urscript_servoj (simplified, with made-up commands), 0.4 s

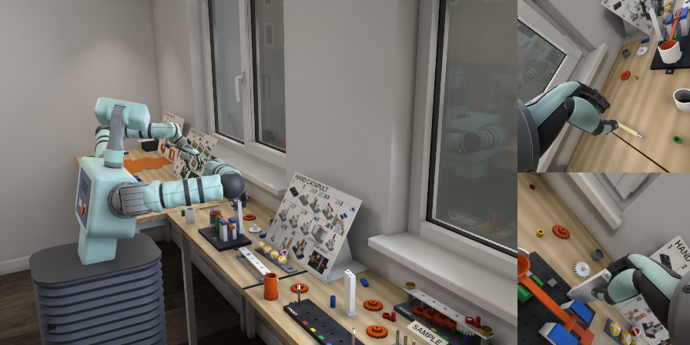R joints 100 46 -77 109 86 -95 113, 542 -29 134, -2 1 -100, 100 7 -2, 11, tips 14 29 104, 19 54 104, 4 53 102. L joints 86 107 -67 112 126 -60 13, 499 354 217, 0 0 -100, -87 50 0, 25, tips 13 -21 105, 18 -58 105, 4 -58 105. Torso joints 168. Base. Camera -231 -1771 816, 43 86 -27, 89 -46 -3
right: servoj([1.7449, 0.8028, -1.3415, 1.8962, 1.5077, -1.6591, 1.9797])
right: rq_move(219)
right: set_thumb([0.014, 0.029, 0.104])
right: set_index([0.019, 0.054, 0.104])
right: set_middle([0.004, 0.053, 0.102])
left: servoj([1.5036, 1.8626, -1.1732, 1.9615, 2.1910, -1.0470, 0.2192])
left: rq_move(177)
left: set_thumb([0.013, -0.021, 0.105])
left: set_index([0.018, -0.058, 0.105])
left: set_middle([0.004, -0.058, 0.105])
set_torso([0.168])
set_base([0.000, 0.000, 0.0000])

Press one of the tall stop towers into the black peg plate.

right: servoj([1.7255, 0.8098, -1.3296, 1.8876, 1.5117, -1.6293, 1.9574])
right: rq_move(255)
right: set_thumb([0.015, 0.041, 0.100])
right: set_index([0.018, 0.048, 0.103])
right: set_middle([0.003, 0.049, 0.101])
left: servoj([1.5032, 1.8632, -1.1733, 1.9615, 2.1915, -1.0465, 0.2182])
left: rq_move(178)
set_base([0.000, 0.000, 0.0001])
